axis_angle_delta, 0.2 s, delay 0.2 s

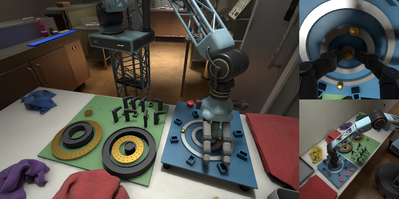R 458 754 79, 5 2 -100, 93 35 5, 21, tips 0 -24 176, 30 124 157, 0 20 178, -30 125 156. Camera 889 744 533, -70 -39 -60, -47 88 -3

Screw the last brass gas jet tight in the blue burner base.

position: -0.1 -0.2 -0.2; rotation: 0.03 -0.03 1.00 22.9; gripper: 2.0; thumb: 0.0 0.1 0.0; index: 0.0 0.0 0.0; middle: 0.0 0.0 0.0; ring: 0.0 0.0 0.0
